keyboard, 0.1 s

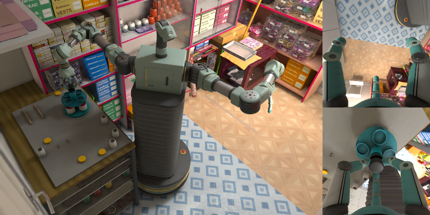R -545 1058 1249, 0 100 -1, 65 0 76, 29, tips 0 -23 145, 20 11 145, -20 11 145. L 614 1026 1104, 0 100 0, -98 0 17, 142, tips 0 82 147, 71 -41 147, -71 -41 147. Base. Camera 1270, 2 70 71, 100 -3 0

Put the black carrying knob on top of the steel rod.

R> f2 i1 x15
